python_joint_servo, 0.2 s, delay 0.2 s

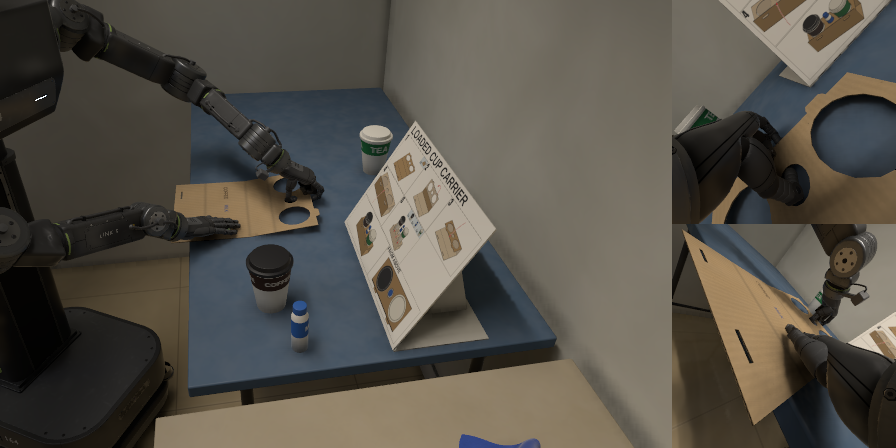R joints 47 16 -89 84 34 -26 18, 441 119 731, 10 22 -97, 41 88 24, 25, tips 47 87 63, 23 120 83, 4 129 86, -15 122 82, -33 101 74. L joints 40 45 -57 80 17 -56 69, 603 340 766, 10 6 -99, -91 -41 -11, 22, tips 14 -15 91, 14 -63 91, 5 -37 63, -8 -34 55, -18 -33 50. Torso joints 719. Base. Camera 1059 -785 1550, -26 78 -57, 94 34 4
right.servo_j([0.812, 0.284, -1.555, 1.465, 0.602, -0.449, 0.313])
right.gripper.move(0.025)
right.move_thumb(0.047, 0.087, 0.063)
right.move_index(0.023, 0.120, 0.083)
right.move_middle(0.004, 0.129, 0.086)
right.move_ring(-0.015, 0.122, 0.082)
right.move_little(-0.033, 0.101, 0.074)
left.servo_j([0.690, 0.790, -0.998, 1.389, 0.298, -0.975, 1.201])
left.gripper.move(0.022)
left.move_thumb(0.014, -0.015, 0.091)
left.move_index(0.014, -0.063, 0.091)
left.move_middle(0.005, -0.037, 0.063)
left.move_ring(-0.008, -0.034, 0.055)
left.move_little(-0.018, -0.033, 0.050)
torso.move(0.719)
base.move(0.000, 0.000, 0.000)

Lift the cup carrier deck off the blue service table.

right.servo_j([0.825, 0.272, -1.569, 1.451, 0.624, -0.470, 0.310])
right.gripper.move(0.010)
right.move_index(0.023, 0.120, 0.081)
right.move_middle(0.004, 0.118, 0.095)
right.move_little(-0.033, 0.102, 0.072)
left.servo_j([0.691, 0.785, -0.998, 1.372, 0.309, -0.962, 1.193])
left.gripper.move(0.015)
left.move_thumb(0.014, -0.019, 0.090)
left.move_index(0.015, -0.055, 0.091)
left.move_middle(0.005, -0.037, 0.062)
base.move(0.000, 0.000, -0.001)
